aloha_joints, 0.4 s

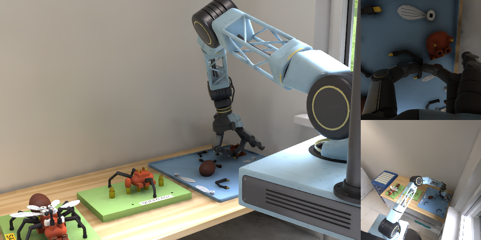R joints 11 67 -35 73 27 47 71, 737 -472 801, -9 -20 -98, -44 -87 22, 3, tips 0 -15 158, 30 105 171, 0 12 160, -30 111 168. Torso joints 525. Camera -353 921 1361, 69 -69 -23, -71 -70 -2
[0.194, 1.169, -0.614, 1.283, 0.470, 0.818, 1.241, 0.02, 0.000, -0.015, 0.158, 0.030, 0.105, 0.171, 0.000, 0.012, 0.160, -0.030, 0.111, 0.168, 0.525]

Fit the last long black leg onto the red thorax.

[0.042, 1.055, -0.610, 1.462, 0.284, 0.719, 1.308, 0.00, 0.000, -0.011, 0.155, 0.030, 0.096, 0.175, 0.000, 0.005, 0.157, -0.030, 0.104, 0.172, 0.524]
